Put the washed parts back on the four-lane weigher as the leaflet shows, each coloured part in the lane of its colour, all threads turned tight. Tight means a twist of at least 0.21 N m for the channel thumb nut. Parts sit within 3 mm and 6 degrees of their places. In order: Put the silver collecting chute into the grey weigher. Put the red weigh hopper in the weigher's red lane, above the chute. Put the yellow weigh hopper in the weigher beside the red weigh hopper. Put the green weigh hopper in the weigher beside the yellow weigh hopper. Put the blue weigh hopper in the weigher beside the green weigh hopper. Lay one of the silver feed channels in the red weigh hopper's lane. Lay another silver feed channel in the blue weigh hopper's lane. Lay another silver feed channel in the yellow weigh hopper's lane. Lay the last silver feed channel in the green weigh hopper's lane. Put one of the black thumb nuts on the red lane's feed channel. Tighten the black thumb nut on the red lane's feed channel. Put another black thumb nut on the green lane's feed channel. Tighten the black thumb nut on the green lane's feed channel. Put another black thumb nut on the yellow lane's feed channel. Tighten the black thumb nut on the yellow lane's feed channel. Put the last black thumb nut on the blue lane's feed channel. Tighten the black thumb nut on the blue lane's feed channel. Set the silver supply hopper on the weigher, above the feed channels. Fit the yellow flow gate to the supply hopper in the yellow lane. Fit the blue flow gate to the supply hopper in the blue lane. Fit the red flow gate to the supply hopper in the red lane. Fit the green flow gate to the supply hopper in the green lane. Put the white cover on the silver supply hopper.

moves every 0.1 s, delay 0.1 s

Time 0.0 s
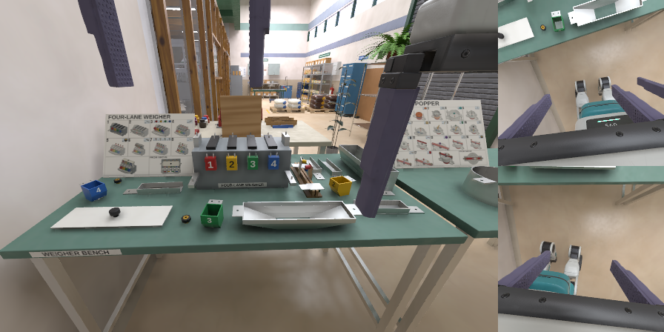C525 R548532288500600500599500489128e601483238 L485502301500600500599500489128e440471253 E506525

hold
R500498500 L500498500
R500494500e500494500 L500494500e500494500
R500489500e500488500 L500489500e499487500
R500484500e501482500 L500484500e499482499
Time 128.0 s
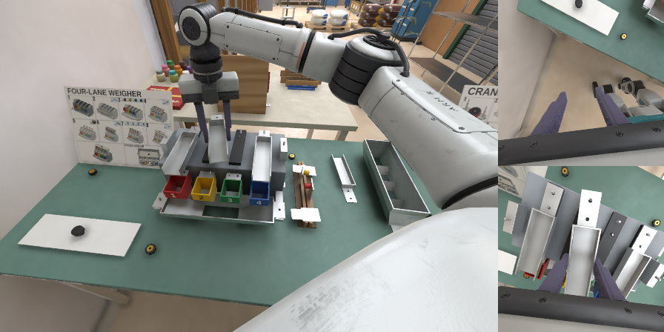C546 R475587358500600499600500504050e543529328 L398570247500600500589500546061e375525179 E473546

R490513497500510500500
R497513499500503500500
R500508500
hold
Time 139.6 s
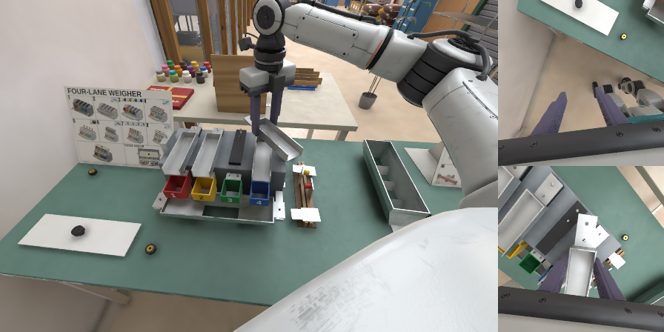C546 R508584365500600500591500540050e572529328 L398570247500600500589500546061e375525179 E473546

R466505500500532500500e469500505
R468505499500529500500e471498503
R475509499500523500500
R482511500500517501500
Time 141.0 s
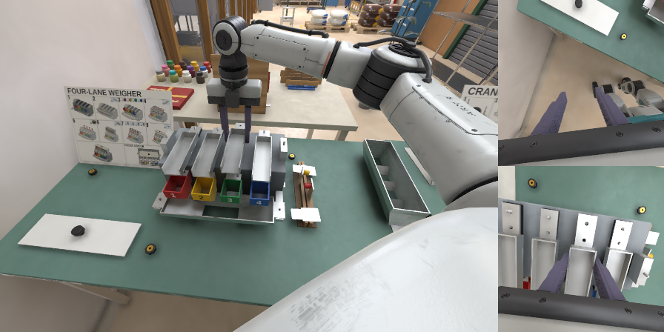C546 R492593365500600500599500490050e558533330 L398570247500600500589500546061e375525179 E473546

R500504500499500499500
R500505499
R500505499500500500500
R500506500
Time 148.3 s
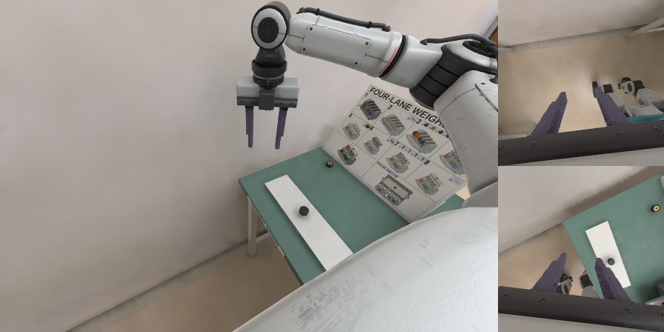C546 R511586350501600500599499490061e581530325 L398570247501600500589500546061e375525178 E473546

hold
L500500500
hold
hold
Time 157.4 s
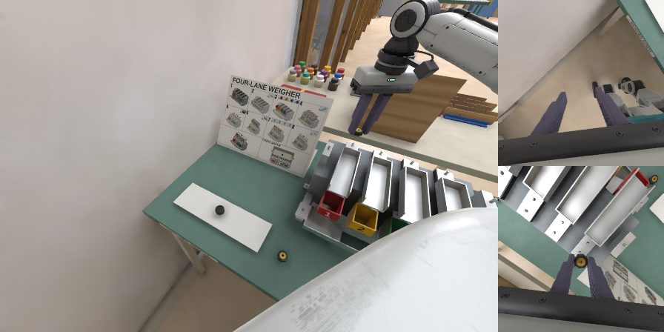C546 R581585365500600500400500498028e617535301 L398570247500600500589500546061e375525179 E473546

hold
R500495500500498500500
R501492500500495500500
R502502499500490500500
R502515499500487500500
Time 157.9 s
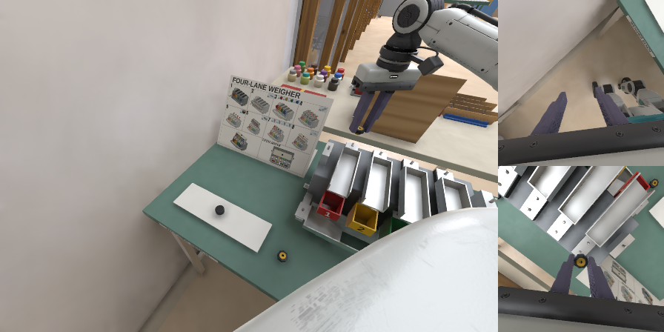C546 R582584365500600500401500490028e617535301 L398570247500600500589500546061e375525179 E473546

R502520499500491500500
R501516500
R500508500500499500500
hold
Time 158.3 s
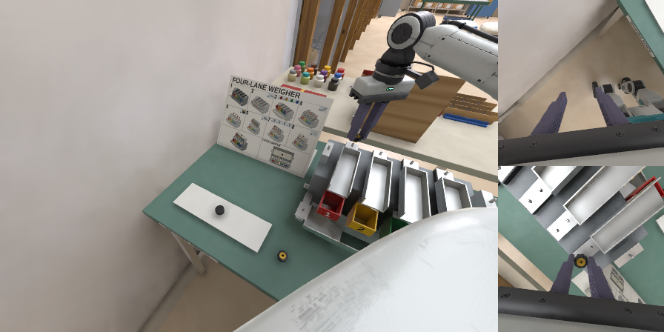C546 R582591365500600500402500482028e618536300 L398570247500600500589500546061e375525179 E473546

R500500500
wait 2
R500502500
R500503500501500500500
R500504500
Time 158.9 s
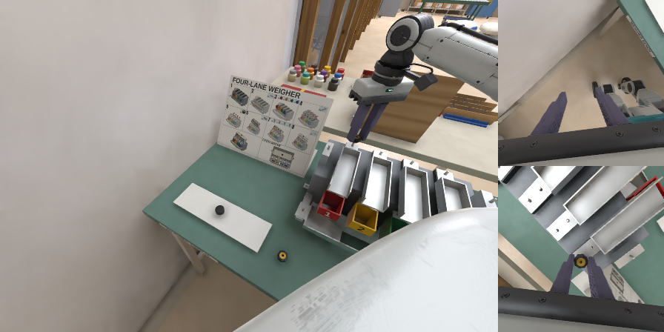C546 R582592365500600500402500481028e618536300 L398570247500600500589500546061e375525179 E473546

R500503500
R500504500
R500505500
R500505500
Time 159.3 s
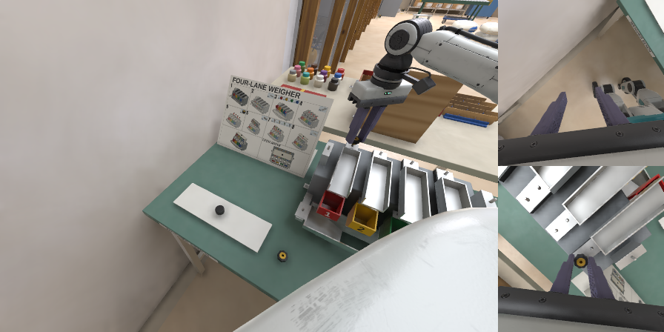C546 R582594365500600500402500481028e618536300 L398570247500600500589500546061e375525179 E473546

R500504500
R500503500
R500503500
R500502500
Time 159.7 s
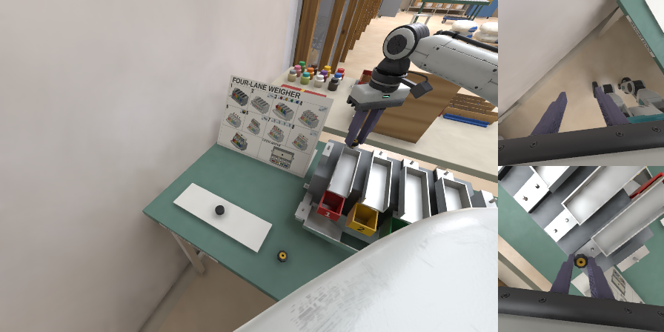C546 R582595365500600500402500481028e618536299 L398570247500600500589500546061e375525179 E473546

hold
hold
R500502500500522500500
R500502500500545500500
R500502500500553500500
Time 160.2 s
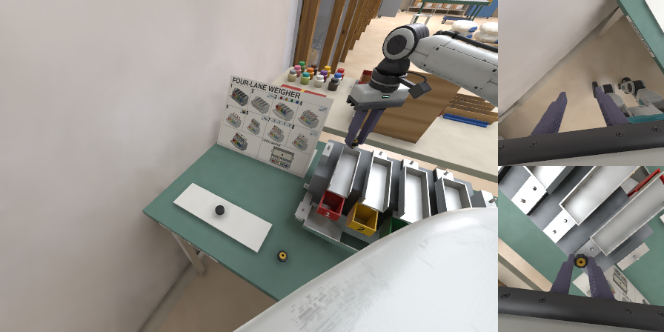C546 R582595365500600500400500504028e618537300 L398570247500600500589500546061e375525179 E473546

R500502500500554500500
R500502500500554500500
R500502500500554500500
R500502500500554500500
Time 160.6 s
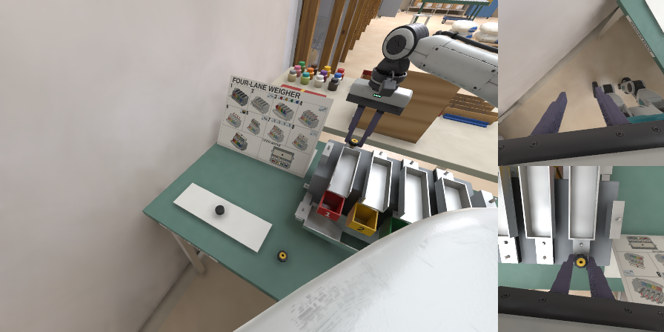C546 R582595365500600500433500574028e618537300 L398570247500600500589500546061e375525179 E473546

R500502500500554500500
R500502500500554500500
R500502500500554500500
R500502500500554500500
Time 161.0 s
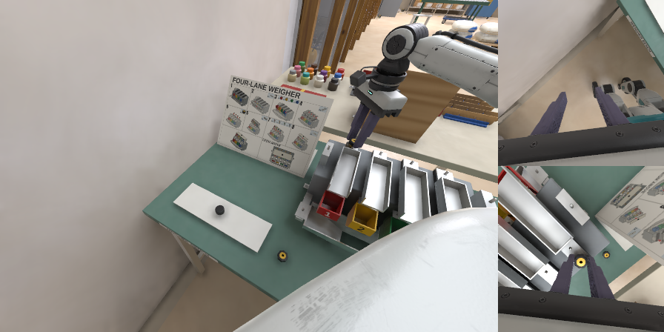C546 R582595365500600500507500600028e618537300 L398570247500600500589500546061e375525179 E473546

R500502500500554500500e501497499
R500502500500554500500
R500502500500554500500
R500502500500554500500
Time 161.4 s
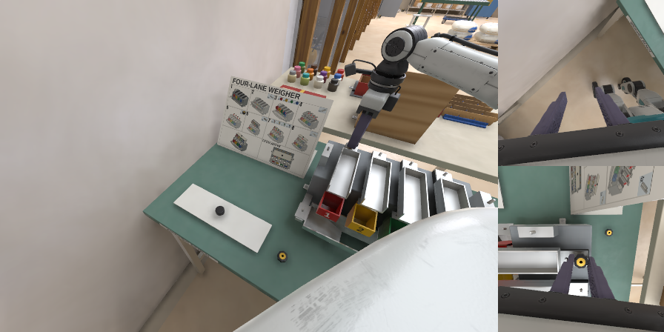C546 R582596365500600500577500564028e618538300 L398571247500600500589500546061e375525179 E473546

R500502500500554500500
R500502500500554500500
R500502500500553500500
R500502500500553500500
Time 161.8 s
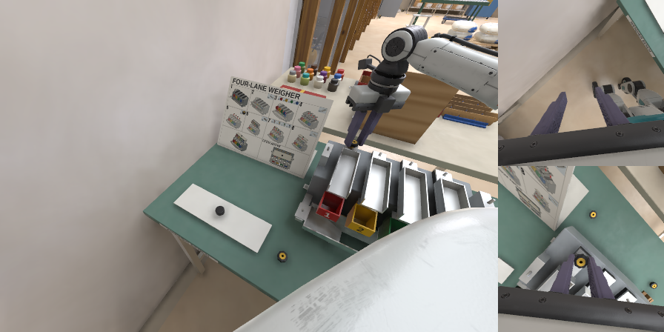C546 R582596365500600500599500488028e618538300 L398571247500600500589500546061e375525179 E473546

R500502500500554500500
R500502500500554500500
R500502500500553500500
R500502500500553500500
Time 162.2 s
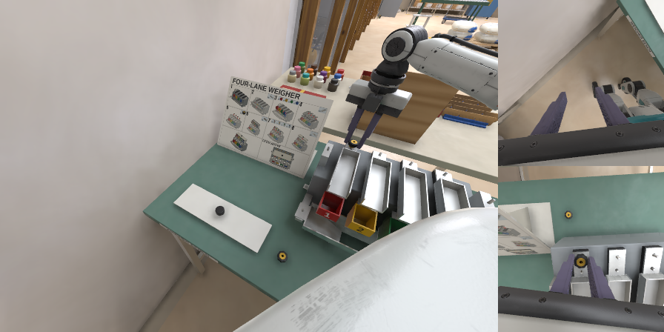C546 R582596365500600500560500420028e618538300 L398571247500600500589500546061e375525179 E473546

R500502500500554500500
R500502500500554500500
R500502500500553500500e501497499 Le501500500
R500502500500553500500
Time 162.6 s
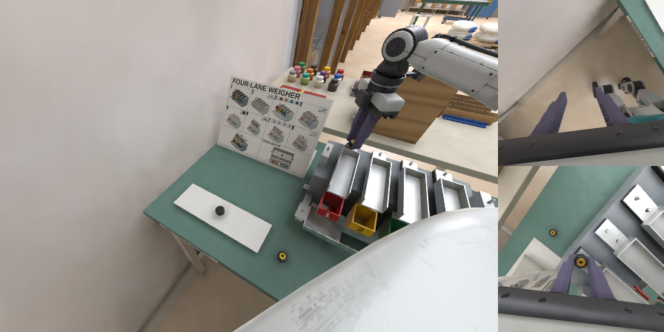C546 R582596365500600500484500401028e618538300 L398571247500600500589500546061e375525179 E473546

R500502500500550500500
R500502500500531500500
R500501500500511500500
hold
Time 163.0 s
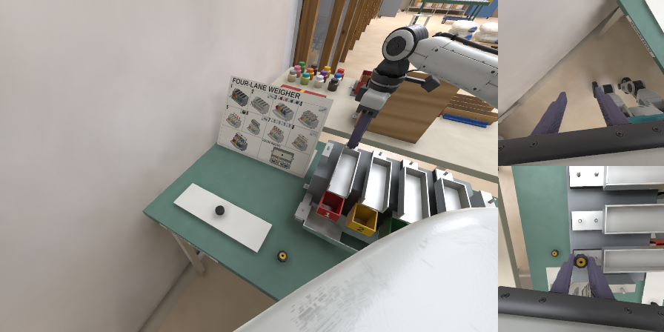C546 R582596365500600500433500426028e618537300 L398570247500600500589500546061e375525179 E473546

hold
R500502500500500500510
R500502500500500500509
hold
hold
